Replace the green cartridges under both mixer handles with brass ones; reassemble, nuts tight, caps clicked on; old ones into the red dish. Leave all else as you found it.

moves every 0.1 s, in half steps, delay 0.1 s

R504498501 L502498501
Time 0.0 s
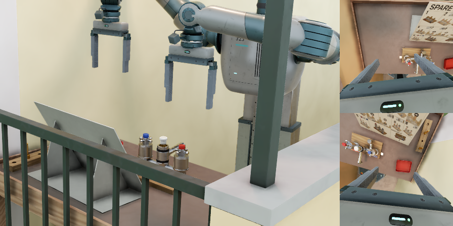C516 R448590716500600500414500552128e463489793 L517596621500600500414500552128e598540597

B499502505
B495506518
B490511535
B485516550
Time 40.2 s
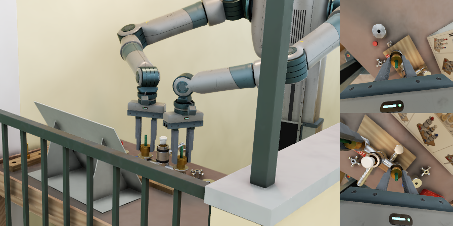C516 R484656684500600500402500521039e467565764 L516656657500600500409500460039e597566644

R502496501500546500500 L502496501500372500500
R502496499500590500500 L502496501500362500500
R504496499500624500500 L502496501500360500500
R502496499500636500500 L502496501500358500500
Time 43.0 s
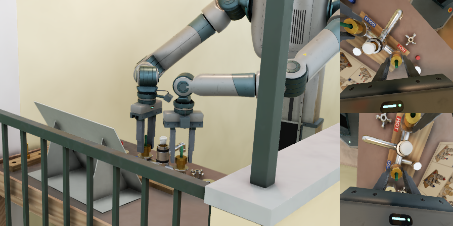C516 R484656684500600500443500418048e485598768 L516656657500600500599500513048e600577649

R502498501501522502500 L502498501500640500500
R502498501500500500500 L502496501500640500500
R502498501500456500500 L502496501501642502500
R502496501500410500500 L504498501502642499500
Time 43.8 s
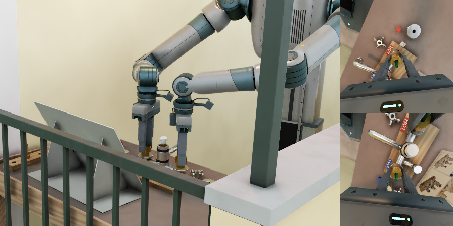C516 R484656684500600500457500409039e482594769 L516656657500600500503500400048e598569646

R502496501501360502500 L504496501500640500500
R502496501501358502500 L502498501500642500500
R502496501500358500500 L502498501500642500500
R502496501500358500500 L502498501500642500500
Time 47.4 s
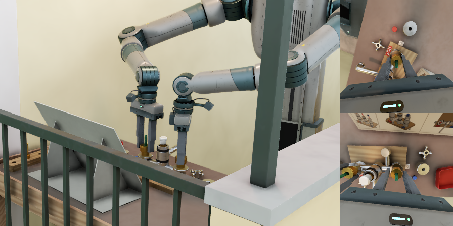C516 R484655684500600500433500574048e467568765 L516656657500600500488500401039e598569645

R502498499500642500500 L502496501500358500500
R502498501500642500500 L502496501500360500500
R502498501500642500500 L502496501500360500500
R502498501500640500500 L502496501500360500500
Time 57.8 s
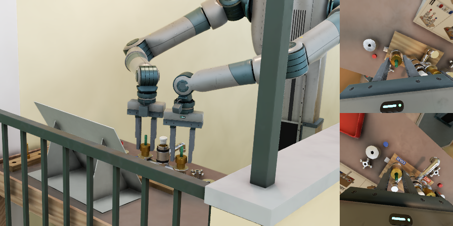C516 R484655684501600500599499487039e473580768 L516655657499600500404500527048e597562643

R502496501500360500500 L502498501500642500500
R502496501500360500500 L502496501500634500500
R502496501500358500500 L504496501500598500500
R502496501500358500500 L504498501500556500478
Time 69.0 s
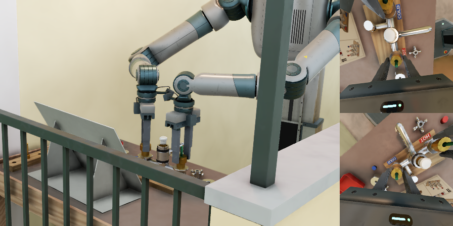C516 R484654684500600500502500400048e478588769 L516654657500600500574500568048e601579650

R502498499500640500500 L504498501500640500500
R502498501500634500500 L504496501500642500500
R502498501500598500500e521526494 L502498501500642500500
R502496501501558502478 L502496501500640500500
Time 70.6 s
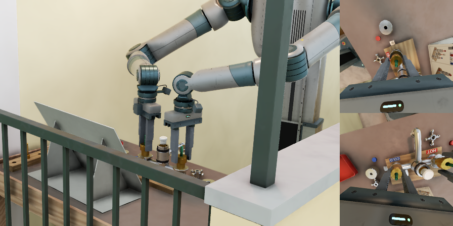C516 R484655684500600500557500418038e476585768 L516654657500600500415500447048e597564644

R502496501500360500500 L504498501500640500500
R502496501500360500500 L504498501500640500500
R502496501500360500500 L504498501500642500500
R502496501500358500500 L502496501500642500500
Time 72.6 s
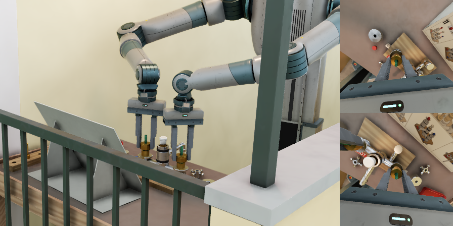C516 R485653684500600500403500524038e466564764 L516654657500600500402500480039e597562643

hold
hold
L502498501
hold
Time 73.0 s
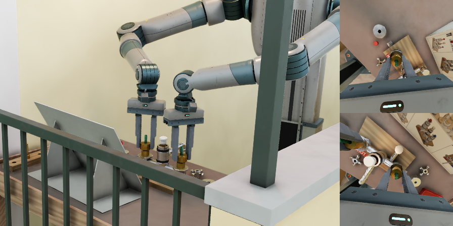C516 R484653684500600500402500521038e466563764 L516653657499600500409499459039e598563643

R502490501500504500500 L502496501500526500500
R502476501500512500500 L502494501500570500500
R502456501501518502500 L502488501500594500500
R504434501501520502500 L502478501500586500500
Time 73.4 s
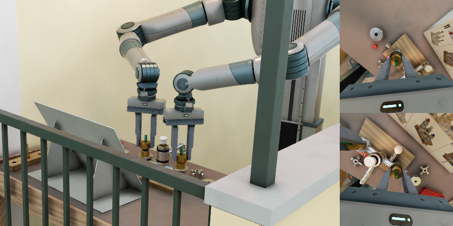C516 R484652684500600500403500525038e466563764 L516653657500600500402500481039e597562643

R504422501500520500500 L502462501500566500500
R505418503500520500500 L504444501500552500500
R512436515500520500500 L505430503500548500500
R527464532500522500500 L507422502500546500500
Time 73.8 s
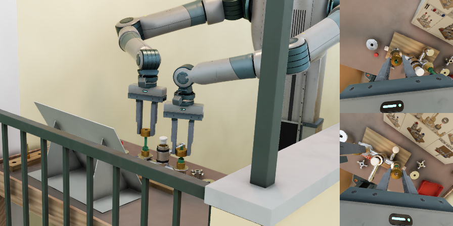C516 R485639684500600500407500536038e464559765 L515647657499600500402499521039e597558641

R544504554500522500500 L520430505499546498500
R554540568500522500500 L538446510499546498500
R559568573500520500500 L549466514500546500500
R556588570501520498500 L549484514502546499500
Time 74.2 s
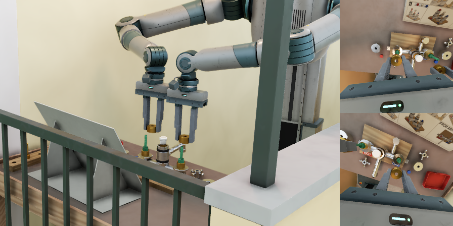C516 R491641693499600500412500548038e464558771 L519636658500600500412500548039e599550636

R549600559501520498500 L536492509502538499500
R540610547500520500500 L520496505502524499500
R528612534500520500500
R519608524500520500500
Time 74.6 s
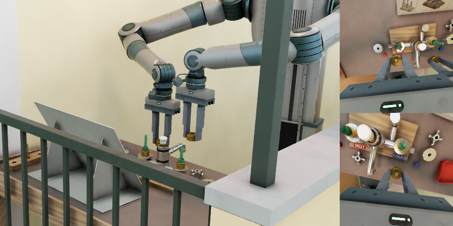C516 R499658702500600500419500558038e466565777 L524635659500600501424499564039e603549632

R511588511500516500500e517540493 L504498501
R508562506e512526491
R504536501
hold
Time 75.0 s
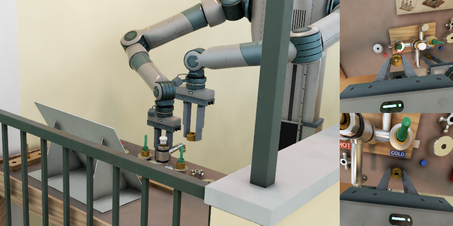C516 R501673705501600501424500565038e469573776 L524635659500600501424499565039e604549632

R502504501 L502498501
hold
R502500501498500501516
hold
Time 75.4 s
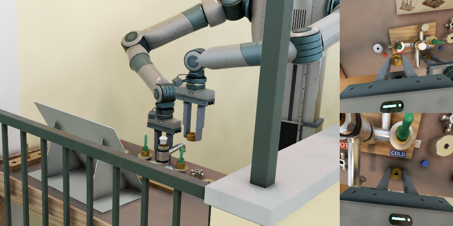C516 R501675704500600500424500565038e470574776 L524635659500600501424499565039e604549632

R502500501500500500500
hold
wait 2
R502484499
R502466501
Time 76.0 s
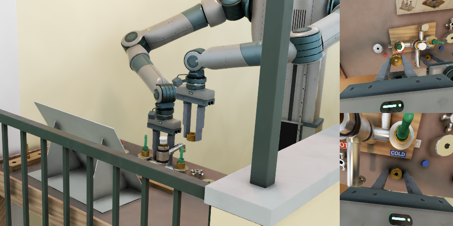C516 R501675705500600500424500565054e470574776 L524635659500600501424499565039e604549632

R502436501500506500500
R505410503500510500500
R510388506500516500500
R518378512500520500474
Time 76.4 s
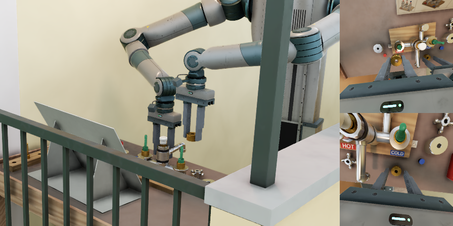C516 R501666705500600500425500567054e468570778 L524635659500600501424499565039e604549632

R530380521500522500500 L504496501498500501500
R543386530500524500500
R559402542502524499500
R565418549502524499500 L502498501500500500500
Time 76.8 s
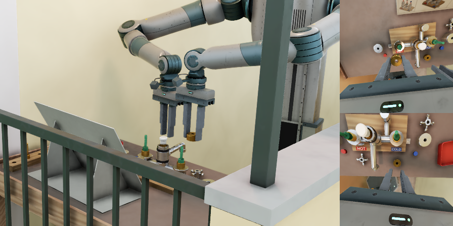C516 R504649707500600499433501574028e465562781 L524635659500600500424500565039e604549632

R559444542502524499500
R544464532500522500500
R528482519
R515492508502508499500
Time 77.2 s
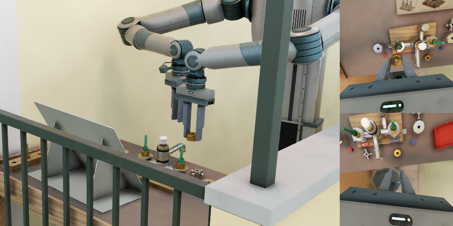C516 R514635714500600500446500584028e465560783 L524635659500600500424500565039e603549632

hold
hold
R502498501500500500500
hold
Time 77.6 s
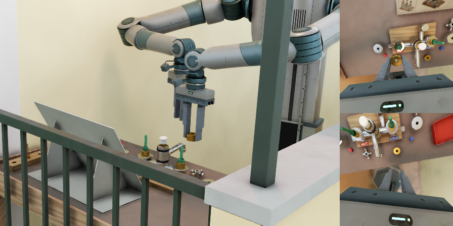C516 R515634715500600500449500586028e465560782 L524635659500600500424500565039e603549632

B503499504
B511497517
B523494534
B534491550
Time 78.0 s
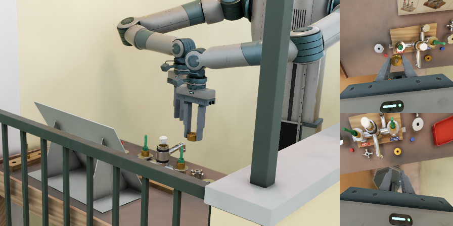C516 R515634713500600500447500585028e463560778 L525635657500600500423500563039e604549631

B541490560
B544490565
B543490563
B537491555
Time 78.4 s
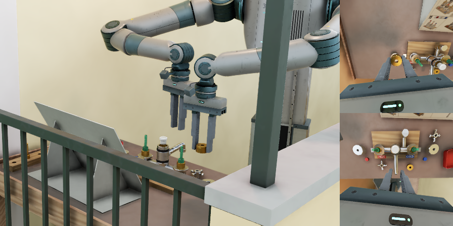C516 R512635681500600500434500575028e451560738 L532636627500600500413500549039e615549616

B528494543
B517496526
hold
hold
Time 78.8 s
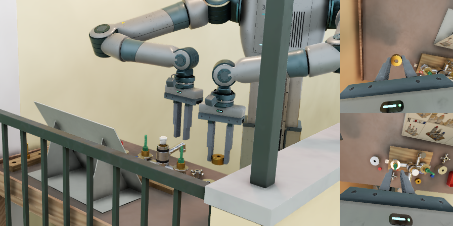C516 R515634658500600501425500566028e446560706 L541635607500600501408500538039e625548606

hold
hold
hold
hold
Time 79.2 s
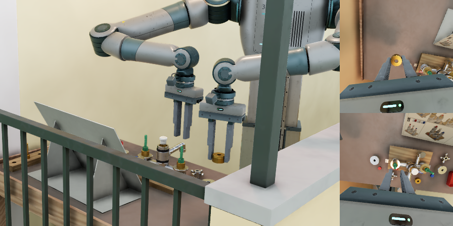C516 R515634659500600500424500565028e446560706 L541635608500600500407500538039e625549606

hold
hold
hold
R505512503
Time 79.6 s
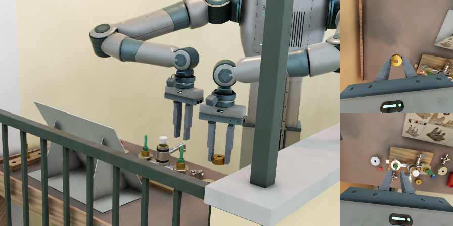C516 R515634657500600500424500565028e446560706 L541635607500600500407500538039e625549606

R506528498
R506552498
R504568499
R503566503498498501500 L502498501
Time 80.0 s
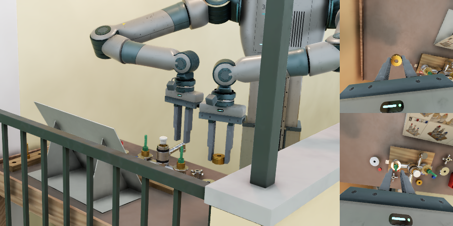C516 R515638657500600500424500565028e447562706 L541635607500600500407500538039e625549606

R502552501
R502530501
R502516501
R502504501500500500500
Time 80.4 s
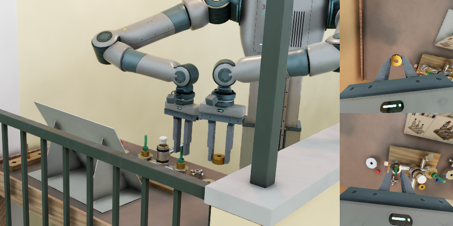C516 R516648657500600500424500565028e448567707 L541635607500600500407500538039e625549606

R502500501
hold
R502498501500500500472
hold
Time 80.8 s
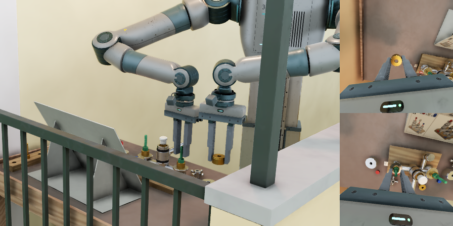C516 R516649657500600500424500565028e449567707 L541635607500600500407500538039e625549606

hold
hold
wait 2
R501488502
R501476502
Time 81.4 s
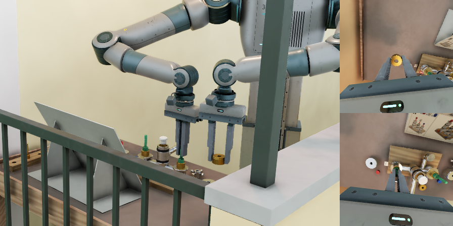C516 R516649657500600500424501565008e449567707 L541635607500600500407500538039e625549606

R501460502
R499438502
R489408505
R473386507
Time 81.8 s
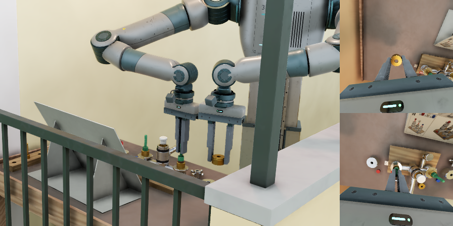C516 R516647657501600500424501565008e448566707 L541635607500600500407500538039e625549606

R446376517
R419412522
R397438534
R388462547
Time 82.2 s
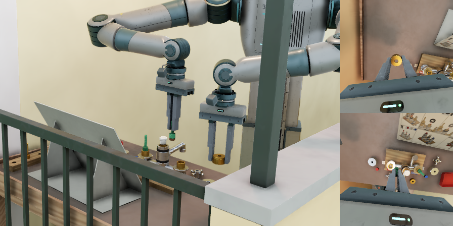C516 R507628659500600499424500565008e443553714 L542635607500600500407500538039e625549606

R385470558
R387482566
R391494573
R395502578
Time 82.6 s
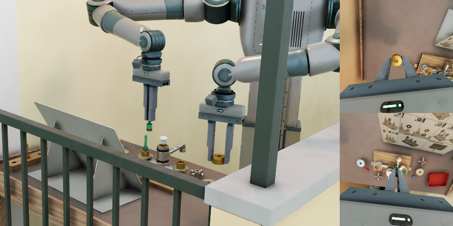C516 R485623669501600500424501565008e439537735 L541635607500600500407500538039e625549606

R399512585
R405518592e523422591
R412526596e525430584
R418530601
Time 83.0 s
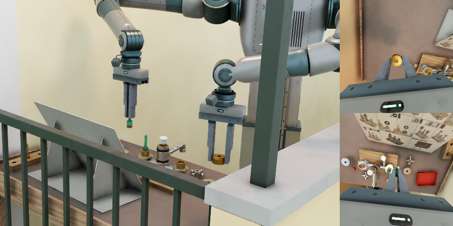C516 R468625684501600500424501565008e442521754 L541635607500600500407500538039e625549606

R425536605
R432542608
R440548607501500502500
R446556608
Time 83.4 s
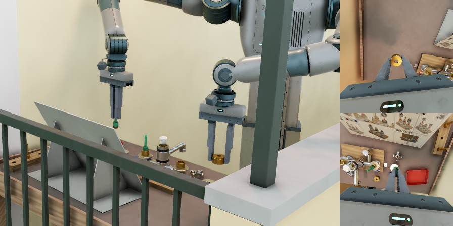C516 R455632701501600500424501565008e446511765 L541635607500600500407500538039e625549606

R455562608
R462570604
R471580593
R480584578e488536485
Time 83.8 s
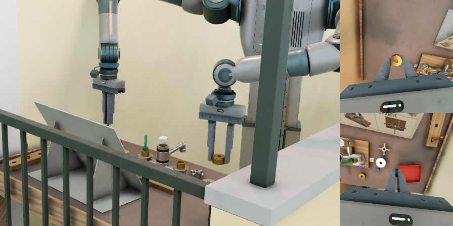C516 R447644719500600499424501565008e448506768 L541635607500600500407500538039e625549606

R489574553
R495554528
R501530510
R503512503
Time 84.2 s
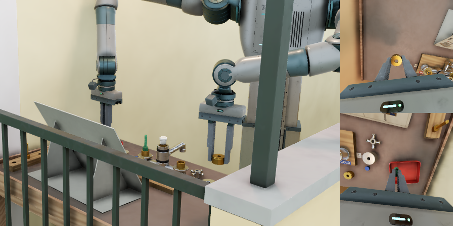C516 R444656727500600500424500565008e446512766 L541635607500600500407500538039e625549606

hold
hold
hold
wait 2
R504498501
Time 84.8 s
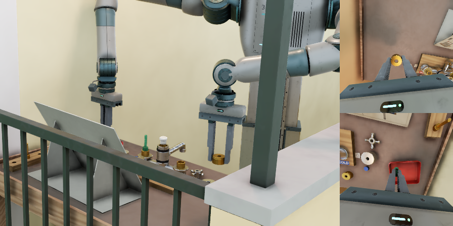C516 R444657727500600500424500565008e446513765 L541635607500600500407500538039e625549606

hold
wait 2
R502506501
R502516499
R502530499
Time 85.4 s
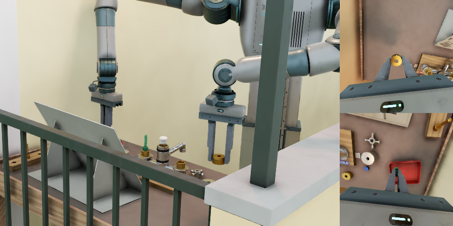C516 R444657727500600500424500565008e446513765 L541635607500600500407500538039e625549606

R502538499
R502534499
R502526501
R502514501
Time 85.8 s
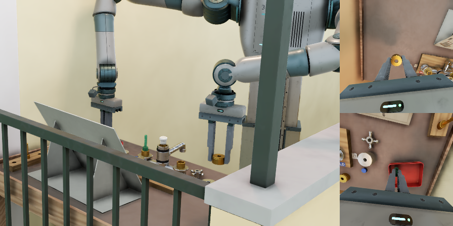C516 R444663727500600500424500565008e444518762 L541635607500600500407500538039e625549606

R503506503500500500515
R504502501
hold
hold
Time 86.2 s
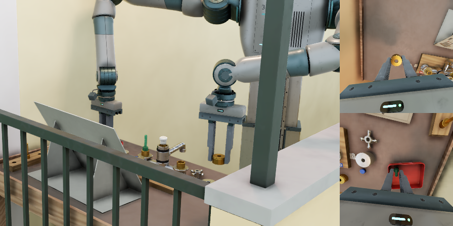C516 R444666727500600500424500565023e444519760 L541635607500600500407500538039e625549606

hold
hold
R502484501
R502466501
